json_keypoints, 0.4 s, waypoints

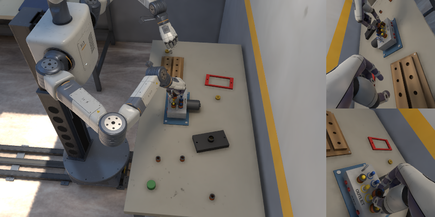R 527 -16 112, 0 0 -100, 76 64 0, 7, tips 15 32 124, 15 64 125, 7 45 63, -10 43 56, -22 42 51. L 458 272 150, 24 11 -97, -42 91 0, 14, tips 15 -26 124, 15 -67 126, 6 -43 74, -10 -41 66, -21 -39 59. Base. Camera 628 -946 1144, -11 63 -77, 99 17 0
{"right": {"points": [526.5, -15.8, 231.9, 516.6, -24.8, 111.9, 537.1, -7.4, 111.9], "thumb": [15.1, 32.4, 124.4], "index": [15.1, 63.7, 125.3], "middle": [6.5, 44.9, 62.6], "ring": [-10.0, 43.1, 55.7], "little": [-22.0, 42.1, 50.6]}, "left": {"points": [429.4, 258.2, 265.7, 450.5, 287.0, 149.9, 465.0, 256.0, 149.9], "thumb": [15.2, -26.1, 124.2], "index": [15.0, -67.1, 125.7], "middle": [6.1, -43.4, 73.9], "ring": [-9.9, -40.5, 65.9], "little": [-21.4, -38.9, 59.3]}, "base": [0.0, 0.0, 0.000]}

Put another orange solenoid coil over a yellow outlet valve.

{"right": {"points": [522.2, -19.3, 221.8, 514.5, -24.0, 101.8, 529.8, -11.1, 101.9], "thumb": [16.2, 44.1, 120.4], "index": [17.3, 51.9, 121.5], "middle": [6.5, 44.9, 62.5], "ring": [-10.2, 43.3, 55.6], "little": [-21.6, 42.1, 50.5]}, "left": {"points": [429.4, 258.0, 265.8, 450.4, 286.8, 150.0, 465.0, 255.7, 150.0], "thumb": [15.3, -25.9, 124.2], "index": [15.6, -67.4, 125.5], "middle": [6.0, -43.3, 73.9], "ring": [-10.0, -40.6, 65.7], "little": [-21.1, -38.9, 59.3]}, "base": [0.1, 0.0, 0.000]}
